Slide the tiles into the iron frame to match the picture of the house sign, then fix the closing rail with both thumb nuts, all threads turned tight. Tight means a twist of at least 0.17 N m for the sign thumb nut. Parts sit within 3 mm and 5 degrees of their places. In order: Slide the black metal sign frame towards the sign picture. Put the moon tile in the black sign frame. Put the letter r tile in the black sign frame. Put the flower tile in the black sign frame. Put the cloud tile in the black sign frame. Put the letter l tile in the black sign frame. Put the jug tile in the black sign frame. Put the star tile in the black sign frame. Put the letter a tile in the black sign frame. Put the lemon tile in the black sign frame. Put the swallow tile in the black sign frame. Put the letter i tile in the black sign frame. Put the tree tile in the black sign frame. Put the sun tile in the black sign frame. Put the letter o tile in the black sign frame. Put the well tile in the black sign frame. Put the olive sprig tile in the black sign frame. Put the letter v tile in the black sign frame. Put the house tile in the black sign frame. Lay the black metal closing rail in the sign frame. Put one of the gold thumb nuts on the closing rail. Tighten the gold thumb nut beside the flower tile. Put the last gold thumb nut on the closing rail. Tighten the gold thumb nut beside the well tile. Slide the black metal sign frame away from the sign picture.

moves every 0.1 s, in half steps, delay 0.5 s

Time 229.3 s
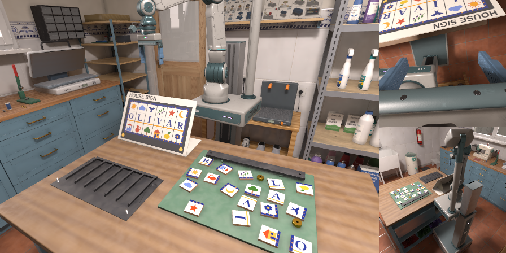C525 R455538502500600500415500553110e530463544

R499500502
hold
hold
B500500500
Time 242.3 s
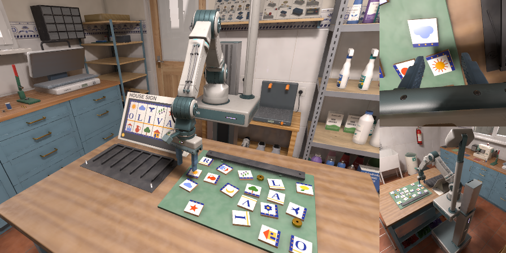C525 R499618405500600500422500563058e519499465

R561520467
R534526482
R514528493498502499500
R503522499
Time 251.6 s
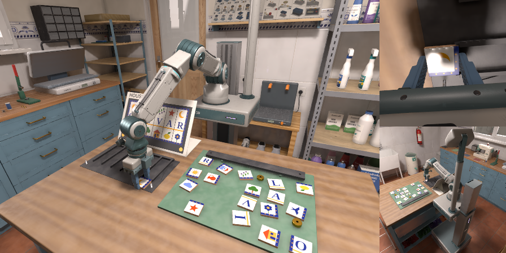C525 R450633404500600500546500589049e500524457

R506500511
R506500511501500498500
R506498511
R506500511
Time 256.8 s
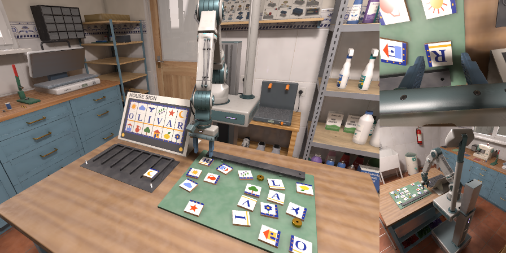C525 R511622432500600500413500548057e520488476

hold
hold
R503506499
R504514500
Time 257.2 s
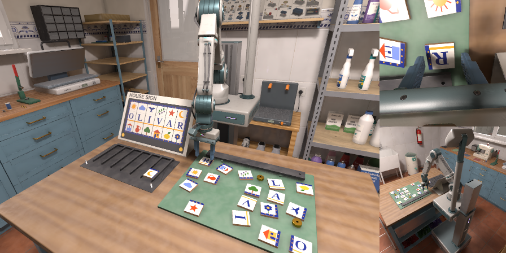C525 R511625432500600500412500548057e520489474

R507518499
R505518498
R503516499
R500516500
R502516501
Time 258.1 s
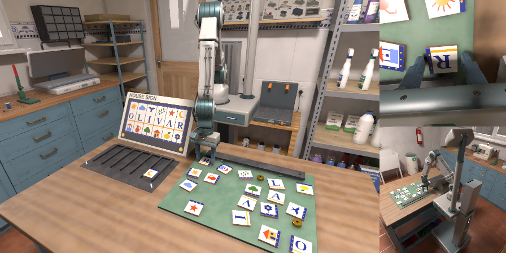C525 R512629431500600500412500548057e520492471

R502500501500500500460
R502500501500500500460
R500500500500500500460
R500500500500500500490
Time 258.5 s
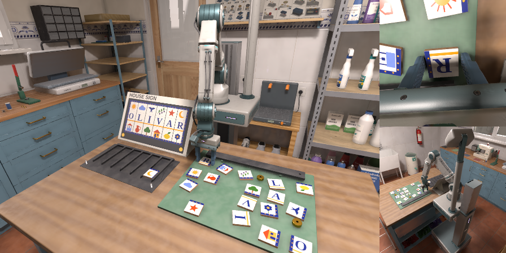C525 R512631431500600500412500548057e520494470

R500500500500500500490
R500500500500500500490
hold
hold
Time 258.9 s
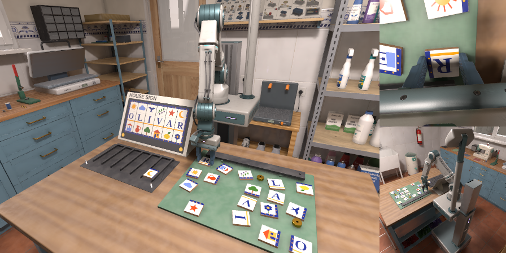C525 R512631431500600500412500548049e520494470

R500498500
R500484500
R498464499
R487444495
R470436488
R440448473500498500500
R415470460
R391490450
R380498444
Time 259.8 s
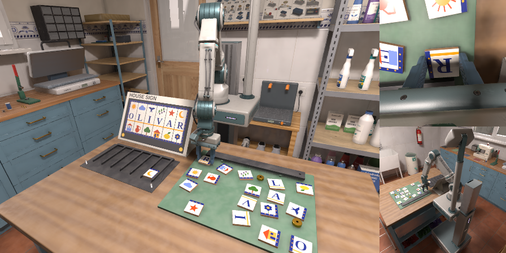C525 R511625431500600500412500548049e520490473

R376500444500498500500
R377500442
R377502442
R377502442
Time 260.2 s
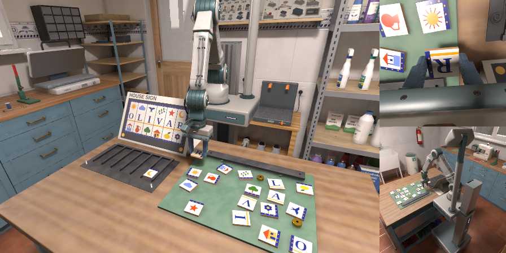C525 R499618425500600500412500547049e513490475

R383502447
R396504452499498502500
R426520465
R454538476
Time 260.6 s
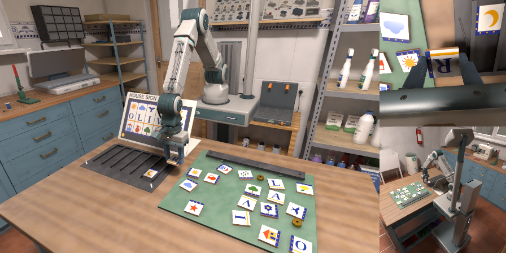C525 R471618412501600501411500546049e500501471

R479544489
R493538497
R500526500
R502516501
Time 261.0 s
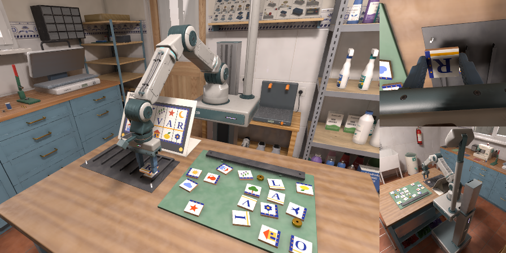C525 R451619402500600501411500546049e489516466

hold
hold
hold
R500510500
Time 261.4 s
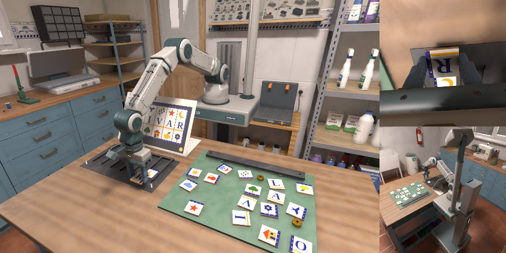C525 R448627400500600501411500545049e487522464

R500520500
R499526502
R499522502
R504514510
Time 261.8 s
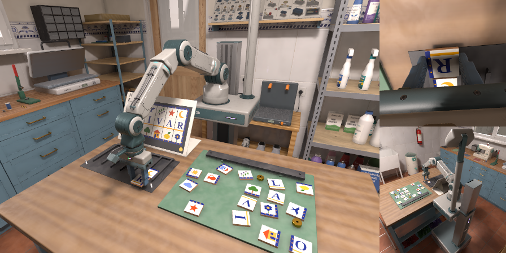C525 R448628400500600500411500545049e487523464

R509506519
R512500524
R512500522
R507500514500500500500
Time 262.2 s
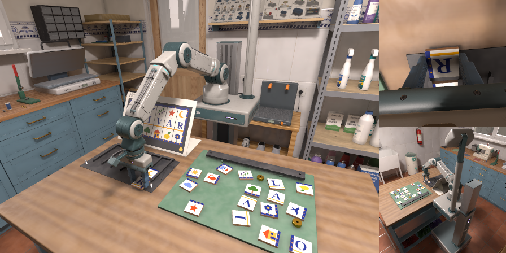C525 R448633401500600500411500545049e487525463

hold
hold
hold
R500502500500500500510
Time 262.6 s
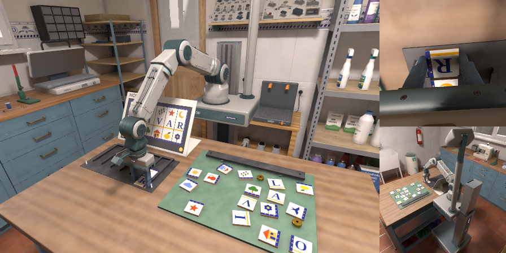C525 R450633405500600500411500546049e487522465

R500502500500500500506
hold
hold
hold
hold
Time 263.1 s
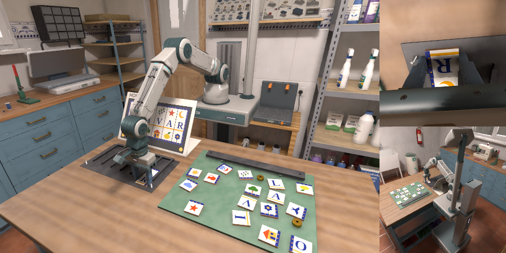C525 R451633405500600500411500546054e487521465

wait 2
R500492500
R500480500
R495476491
R486482477
R482492466
R481496462
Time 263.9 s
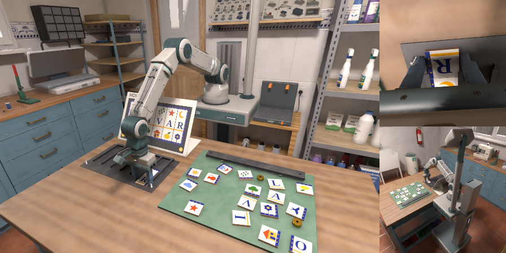C525 R451633405500600500411500546055e487521465

R486498472
hold
R497500497
hold
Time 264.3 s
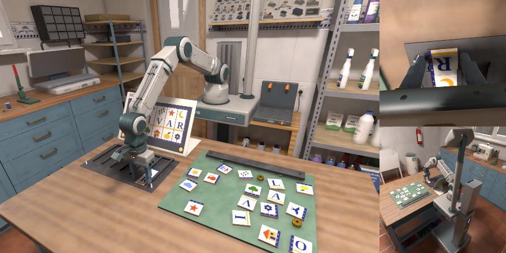C525 R449629402500600500411500546055e487523464

hold
R500500500500500500460
R500500500500500500460
R500500500500500500460
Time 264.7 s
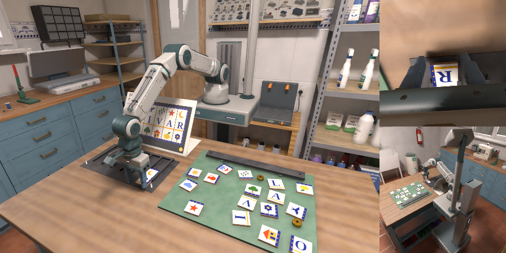C525 R447629398500600500411500546055e486527463

R500500500500500500489
hold
hold
R500502500
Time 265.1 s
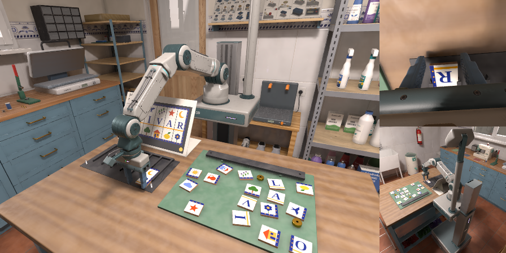C525 R447629398500600500411500546015e486527463

R500510500
R501520503
R505520509
R508514516
R513504525
R517502533
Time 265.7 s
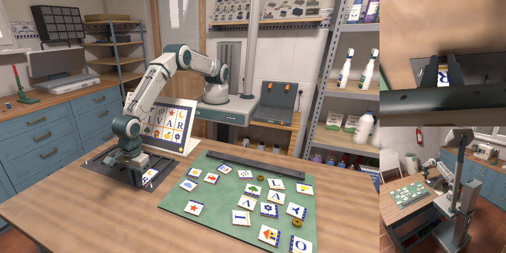C525 R447629398500600500411500546014e486527463

R518498536
R518500536
R516498530
R513498525
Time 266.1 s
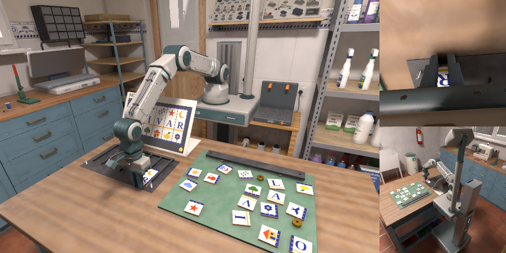C525 R448632400500600500411500546014e486526463

R507486514
R503472503
R499462497
R500466496
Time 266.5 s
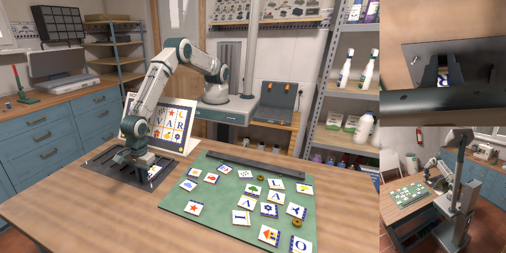C525 R452632407500600500411500546014e487519466

R497478497
R499492497
hold
hold
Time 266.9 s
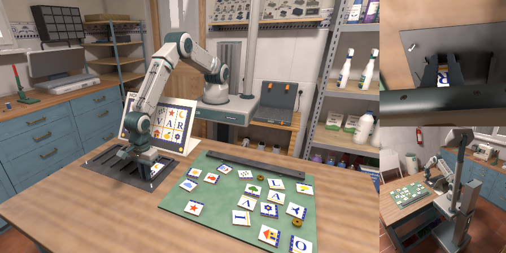C525 R452629409500600500411500546014e488515468

hold
R504484500500502500540
R510470496500504500540
R534462486500512500540
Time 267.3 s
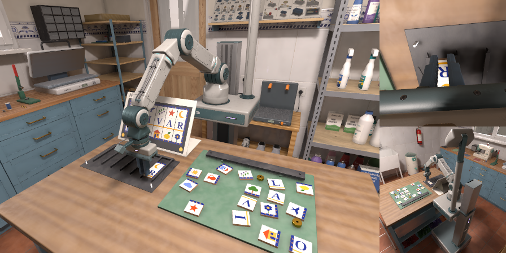C525 R452625408500600500411500546014e489514468

R560468475500522500500
R592480461500534500500
R611492451500544500500
R624500446500548500500
R626500447500548500500
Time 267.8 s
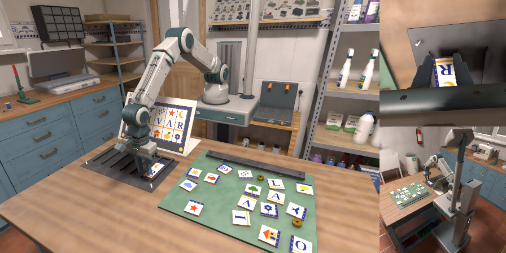C525 R454621408500600500412500547054e491511468

R626498447500548500500
R626500447500550500500
R627502445501550498500
R627502445501548498500
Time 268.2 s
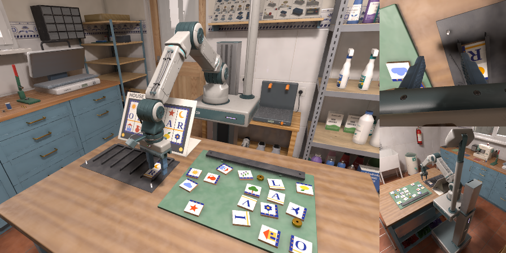C525 R472618400500600500427500568056e505508463

R626500447500548500500
R628500447500548500500
R628500447500548500500
R626500447500548500500
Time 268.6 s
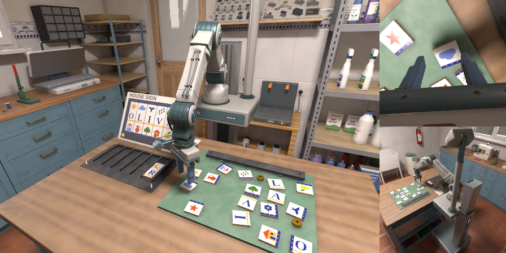C525 R498618389500600500454500589056e522510457

R624500446498548499500
R618502450498546499500
R598508458500538500500
R574516468500528500500
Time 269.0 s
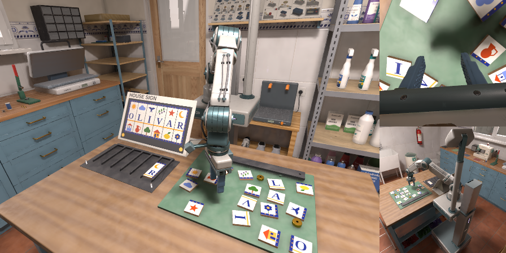C525 R524618379500600500486500599056e539516453

R543526481498518499500
R521530491498508499500
R505524498
R501516498
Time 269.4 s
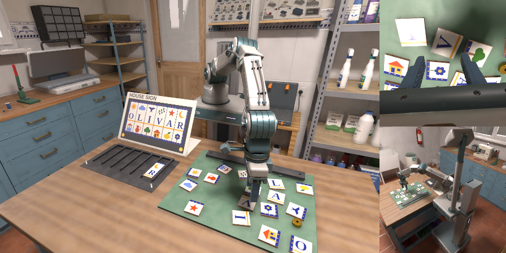C525 R548618369500600500518500598056e552528449

hold
hold
hold
hold
